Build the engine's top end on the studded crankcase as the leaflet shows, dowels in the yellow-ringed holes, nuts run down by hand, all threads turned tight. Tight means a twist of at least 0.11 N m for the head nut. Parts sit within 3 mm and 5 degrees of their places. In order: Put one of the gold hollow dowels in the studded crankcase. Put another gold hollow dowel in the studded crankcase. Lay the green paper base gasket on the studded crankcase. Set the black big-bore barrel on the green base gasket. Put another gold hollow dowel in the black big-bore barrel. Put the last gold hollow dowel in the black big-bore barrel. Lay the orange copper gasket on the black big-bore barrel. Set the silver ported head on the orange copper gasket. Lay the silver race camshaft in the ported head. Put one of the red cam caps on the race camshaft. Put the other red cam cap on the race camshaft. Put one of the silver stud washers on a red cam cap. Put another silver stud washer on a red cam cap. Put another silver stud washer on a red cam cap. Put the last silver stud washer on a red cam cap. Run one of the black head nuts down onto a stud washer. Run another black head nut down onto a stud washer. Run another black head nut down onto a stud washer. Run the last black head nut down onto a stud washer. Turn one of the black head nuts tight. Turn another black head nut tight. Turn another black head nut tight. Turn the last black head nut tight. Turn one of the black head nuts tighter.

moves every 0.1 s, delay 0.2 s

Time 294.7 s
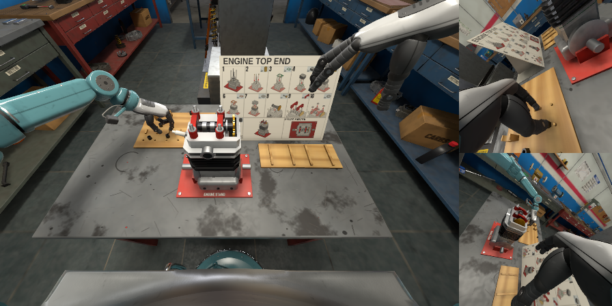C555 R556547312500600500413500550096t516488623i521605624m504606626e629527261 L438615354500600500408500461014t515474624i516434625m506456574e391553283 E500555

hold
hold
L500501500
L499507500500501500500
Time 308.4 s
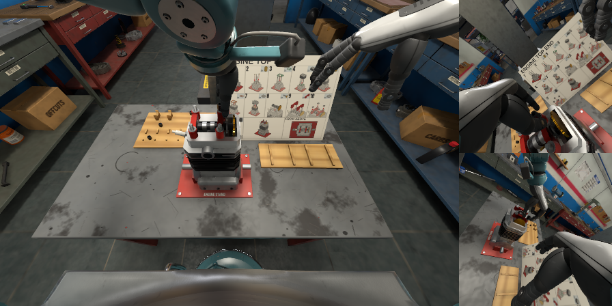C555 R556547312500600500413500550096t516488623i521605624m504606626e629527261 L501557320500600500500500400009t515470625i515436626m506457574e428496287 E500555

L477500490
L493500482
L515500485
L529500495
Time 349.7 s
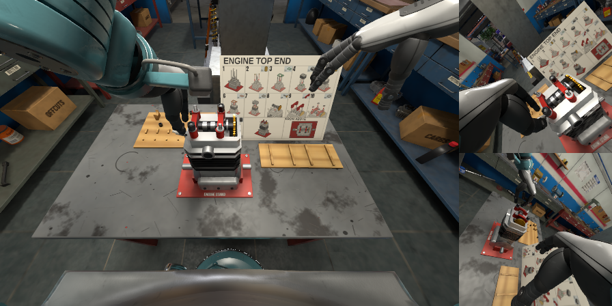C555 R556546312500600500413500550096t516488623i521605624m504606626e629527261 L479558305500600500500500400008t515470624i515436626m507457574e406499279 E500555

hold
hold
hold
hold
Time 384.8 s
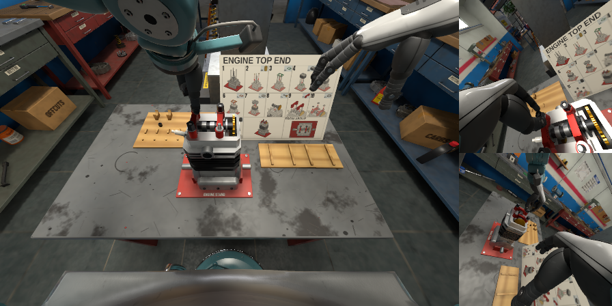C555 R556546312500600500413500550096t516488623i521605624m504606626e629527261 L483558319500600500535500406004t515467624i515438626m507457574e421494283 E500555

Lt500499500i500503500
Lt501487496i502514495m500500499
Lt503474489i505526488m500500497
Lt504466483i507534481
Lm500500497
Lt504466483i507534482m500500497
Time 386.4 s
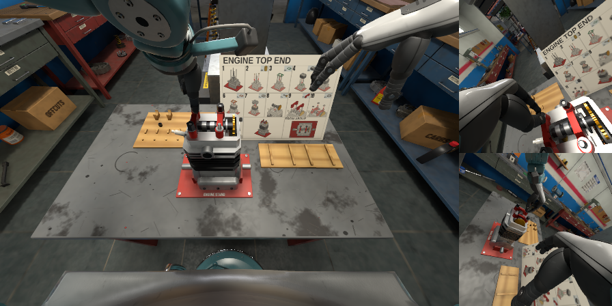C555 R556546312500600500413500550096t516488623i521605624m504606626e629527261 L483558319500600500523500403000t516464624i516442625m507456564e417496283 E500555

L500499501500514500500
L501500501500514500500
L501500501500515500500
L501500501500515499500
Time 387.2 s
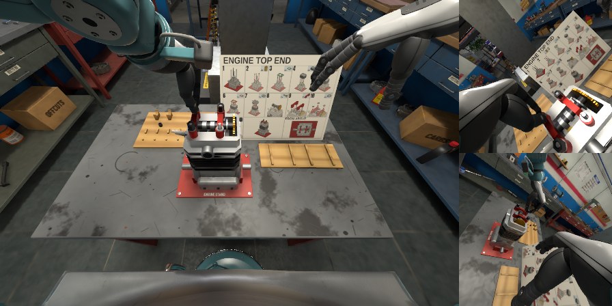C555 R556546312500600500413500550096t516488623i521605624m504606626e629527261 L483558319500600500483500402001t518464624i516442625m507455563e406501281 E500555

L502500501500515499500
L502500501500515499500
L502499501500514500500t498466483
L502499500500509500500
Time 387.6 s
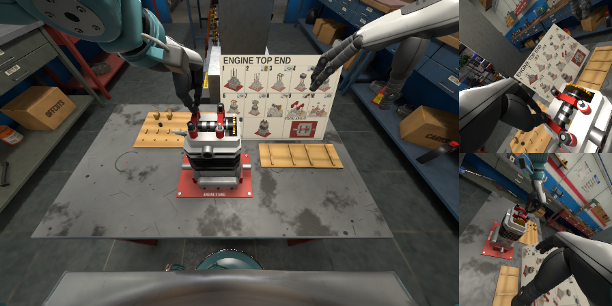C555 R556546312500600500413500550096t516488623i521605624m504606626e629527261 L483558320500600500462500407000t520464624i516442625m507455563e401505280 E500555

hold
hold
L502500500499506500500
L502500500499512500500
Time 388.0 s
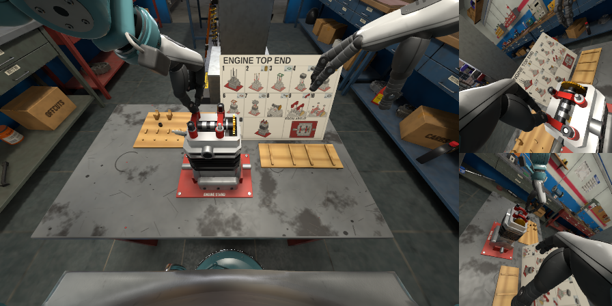C555 R556546312500600500413500550096t516488623i521605624m504606626e629527261 L482558320500600501450500413000t520464624i516442625m507455563e399507280 E500555

L502500500500515499500t496466483
L502500500500515499500
L502499500500515500500e497505500
L502500501500515500500
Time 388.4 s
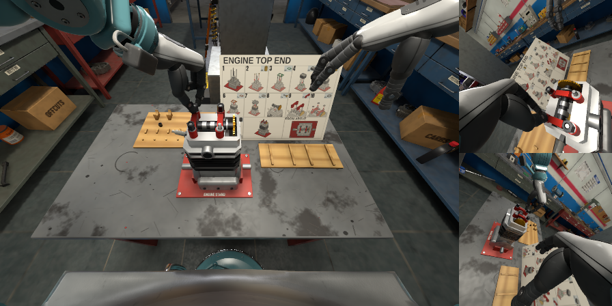C555 R556546312500600500413500550096t516488623i521605624m504606626e629527261 L482558320500600500439500421000t520464624i516442625m507455563e397510280 E500555

L501500501500515500500
L497500505500513500500t497467482i506528484
L495500505500508500500t500473485i506527484
hold
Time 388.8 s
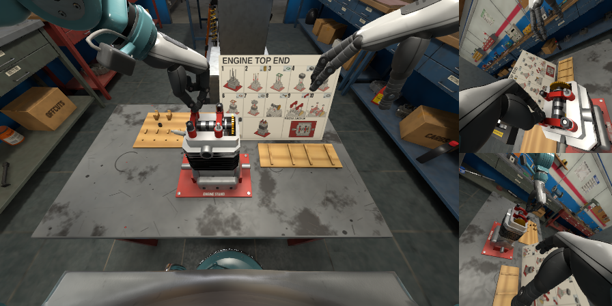C555 R556546312500600500413500550096t516488623i521605624m504606626e629527262 L484558319500600500421500439000t521457622i517449623m507455563e395514281 E500555

Lt494502503i499493502m499501512
L495501503
Lt492507505
Lt493501500i502508498m500500502
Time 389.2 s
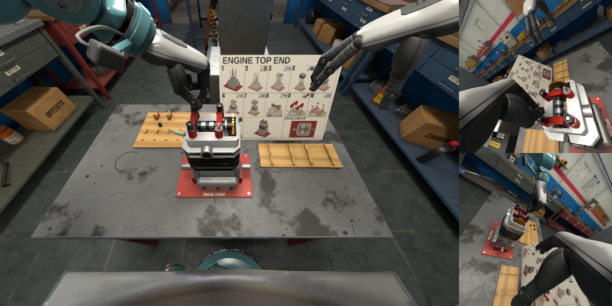C555 R556546312500600500413500550096t516488623i521605624m504606626e629527261 L484558319501600501418501443000t523450620i517449623m507456565e395514281 E500555

L496501502t494488493i504524490m500500497
L496497502t496477485i507534481
L497494501i506533481m500500497
L497495500t496480488i506530482m500500497
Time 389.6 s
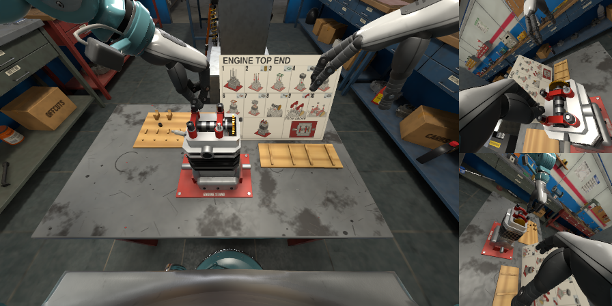C555 R556546312500600500413500550096t516488623i521605624m504606626e629527261 L484557319501600501418501443000t525448620i517447625m506457572e395514281 E500555

Lt495483489i506526484m500500497
Lt493485491i505524486m500500497
Lt492485491m500500497
Lt496485491i504520488
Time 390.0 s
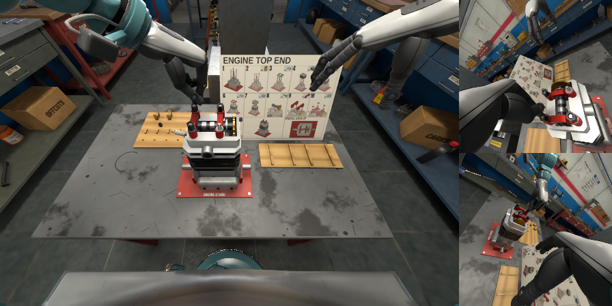C555 R556546312500600500413500550096t516488623i521605624m504606626e629527261 L483556320500600501418501443000t528444618i518455621m506456569e395514280 E500555

L500495500t495490494i503515491m500500499
L499490499t493507502i499500500m500500502
L499491499t491523505i497484504m500502504
Lt491527505i496480505m500500507
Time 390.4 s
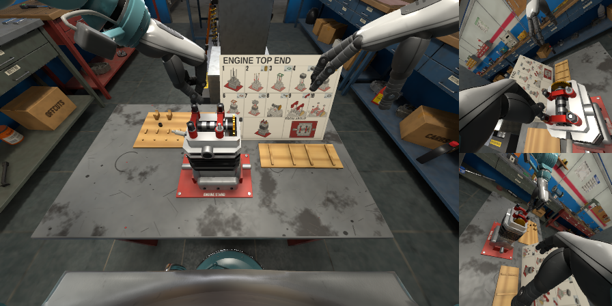C555 R556546312500600500413500550096t516488623i521605624m504606626e629527261 L483554320500600500418501442000t528444618i518455621m506456566e395514280 E500555

L500499500t492524505
Lt492514502i497490502
Li498497501
Lt496501500m500500501
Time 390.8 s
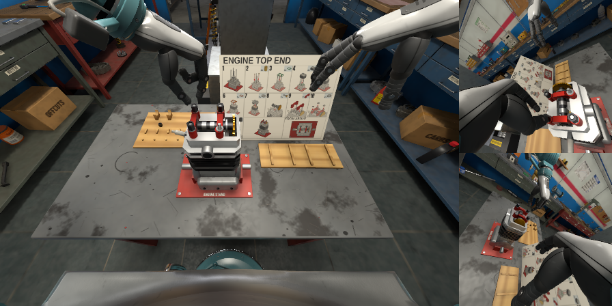C555 R556546312500600500413500550096t516488623i521605624m504606626e629527261 L483553319500600500418500442007t520469623i515437626m506457573e395513280 E500555

Lt498500501
Lt499500501
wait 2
L500505500
L500510500
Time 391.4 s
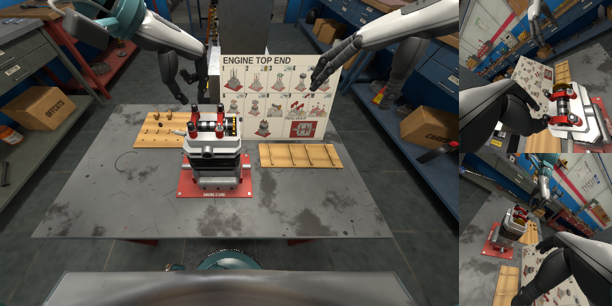C555 R556546312500600500413500550096t516488623i521605624m504606626e629527261 L483553319500600500418500442011t516471624i515435627m506456574e395513280 E500555

L499513500499500500500
L499512500
L500507500
L500502500
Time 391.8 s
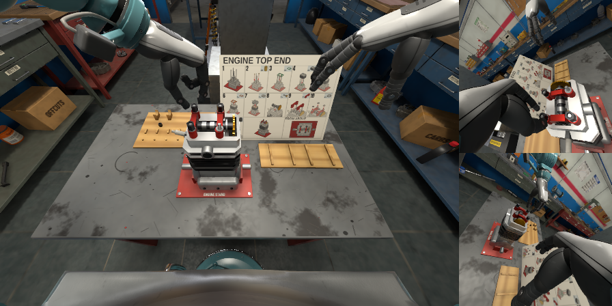C555 R556546312500600500413500550096t516488623i521605624m504606626e629527261 L482557319500600500418500442011t516471624i515435627m506456574e395515281 E500555

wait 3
Lt500499500i499501499
L500500499
L500500499500490501500i499501500
L499500500500472501500
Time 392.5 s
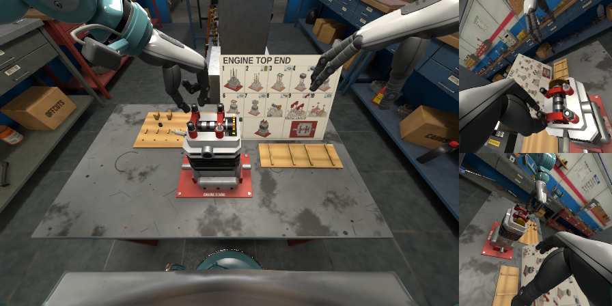C555 R556546312500600500413500550096t516488623i521605624m504606626e629527261 L482558319500600500418500442010t516471624i515435626m506456574e395515281 E500555

L500500500500460500500t499500500e514474497
L500500499500456500500
L500499500501465500500
L500499500501483500500
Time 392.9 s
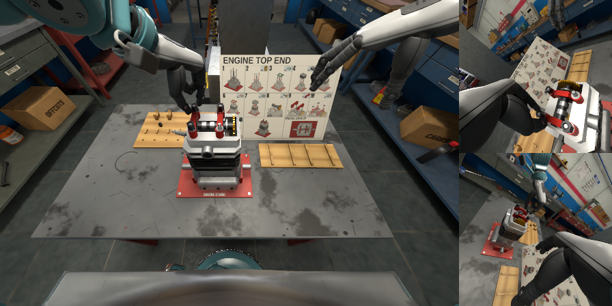C555 R556546312500600500413500550096t516488623i521605624m504606626e629527261 L482558319500600499457499410009t515471624i515436627m506456575e400506280 E500555

hold
hold
hold
hold
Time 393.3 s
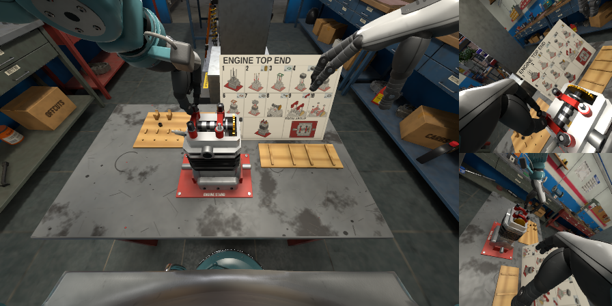C555 R556546312500600500413500550096t516488623i521605624m504606626e629527261 L482558319500600500471500404009t515471624i515436627m506456575e403503280 E500555

L501501500
L501501501
hold
hold
hold
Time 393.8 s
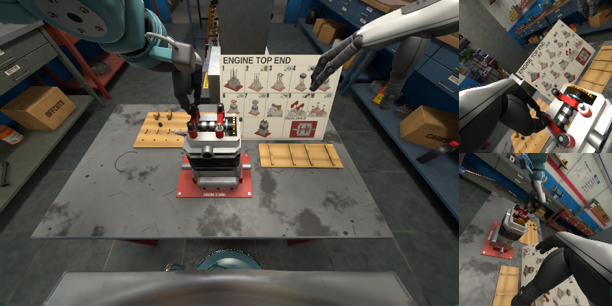C555 R556546312500600500413500550096t516488623i521605624m504606626e629527261 L482558319500600500471500404009t515470624i515436627m506456575e403503281 E500555

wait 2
Lt500496500i500511499
hold
Li500511498
Lt500496500i500506499
Lt500495499i501513497m500500499
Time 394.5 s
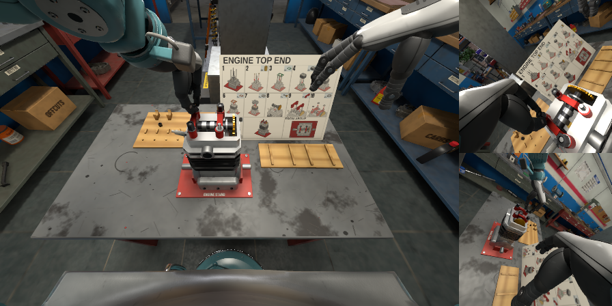C555 R556546312500600500413500550096t516488623i521605624m504606626e629527261 L482558319500600500471500404004t515468624i515441627m506456575e403503281 E500555

Lt502482494i504526491m500500497
Lt504471486i507538481
Lt504467484i508541478m500500497
Lm500500497
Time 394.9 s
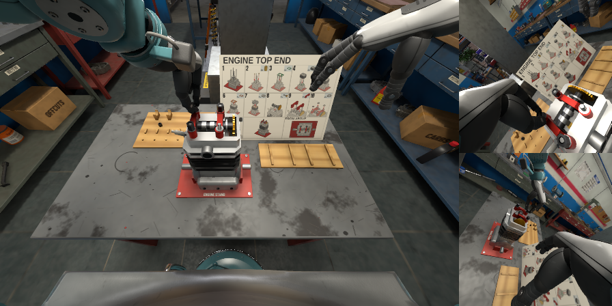C555 R556546312500600500413500550096t516488623i521605624m504606626e629527261 L482558320500600500471500404001t516466624i517444627m506456572e403503280 E500555

Lt504467484m500500497
Lm500500497
Li508538478m500500497
hold
Lm500500497
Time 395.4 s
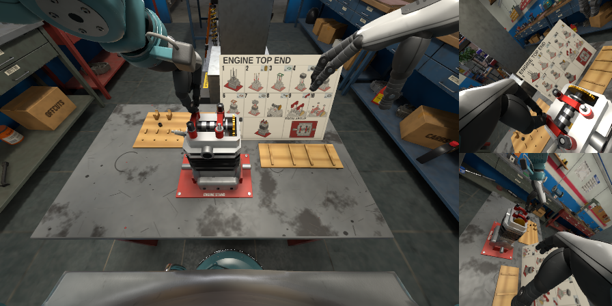C555 R556546312500600500413500550096t516488623i521605624m504606626e629527261 L482558320500600500471500404001t516466624i516444627m506456568e403503281 E500555

hold
L500500498499503500500m500500497
L500500498499508500500
L500500498500512500500
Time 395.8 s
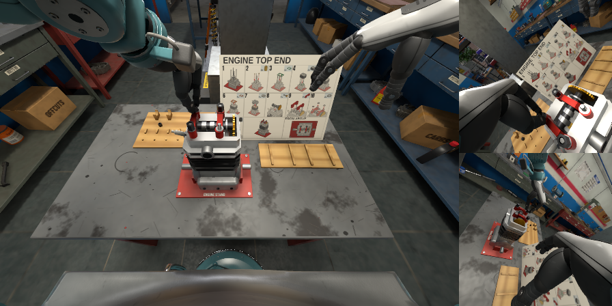C555 R556546312500600500413500550096t516488623i521605624m504606626e629527261 L482558319500600500470500405001t515466624i516444627m506456565e403504281 E500555

L500500498500513500500m500499499
L500500498499514500500e492505497
L501500498499514500500
L501500498500511500500
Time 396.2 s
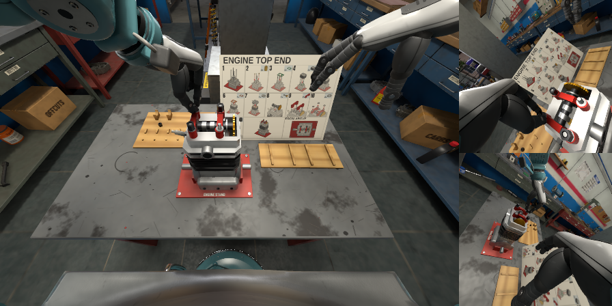C555 R556546312500600500413500550096t516488623i521605624m504606626e629527261 L482558320500600500453500412001t518466624i516444627m506455563e399507280 E500555

hold
hold
Lt499468484i508539478
hold
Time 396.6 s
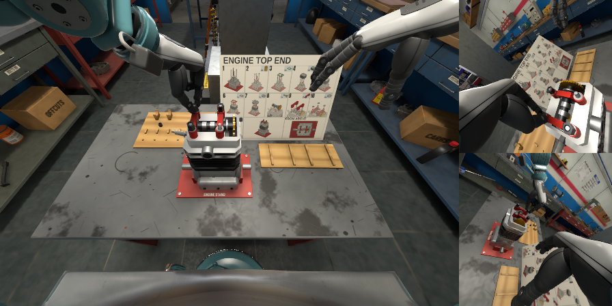C555 R556546312500600500413500550096t516488623i521605624m504606626e629527261 L482558320500600500445500416001t519466624i516444627m506455563e398508279 E500555

hold
L501495498
L501489497
L501485497
L501482497t498468484i508540477
L500491499t501476488i507533480
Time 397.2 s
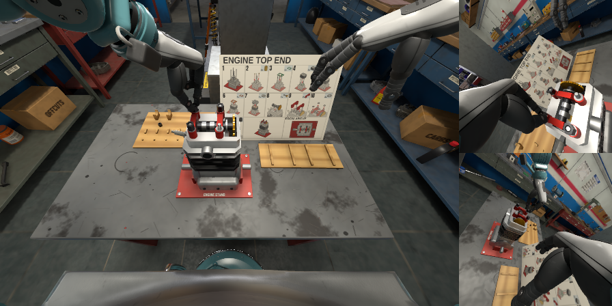C555 R556546312500600500413500550096t516488623i521605624m504606626e629527261 L482555319500600500445500416000t518458621i517451625m506455563e398507279 E500555

hold
Lt497503503i499499500m500501511
Lt497502503i500499500
hold
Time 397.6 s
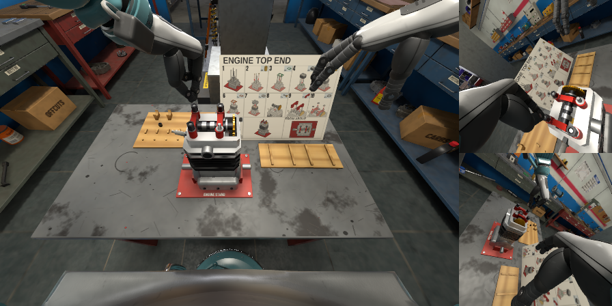C555 R556546312500600500413500550096t516488623i521605624m504606626e629527261 L482553319500600500445500417000t518459622i517450625m506456565e398506279 E500555

L500500500t498498501i500501500
Lt499503500i499494500
Lt500509500i499489500
L499500501t500511500i499488500
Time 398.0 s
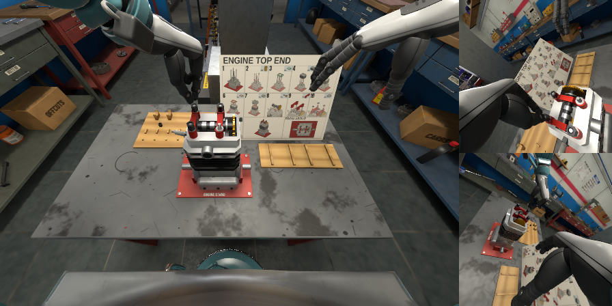C555 R556546312500600500413500550096t516488623i521605624m504606626e629527261 L482553319500600500445500417000t515460625i516447626m506456574e398506279 E500555

Li499491500
L500500500
hold
hold
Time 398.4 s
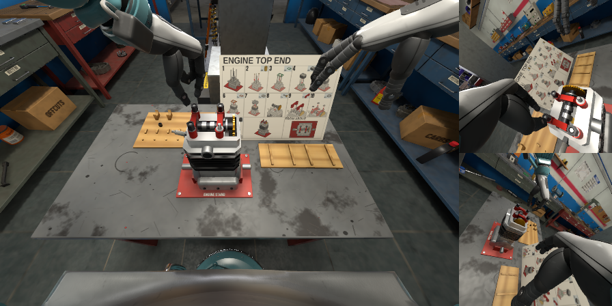C555 R556546312500600500413500550096t516488623i521605624m504606626e629527261 L482553320500600500445500417009t515470625i515436626m506456574e398506279 E500555

hold
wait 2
L500505500
L500510500500500499500
L500513500
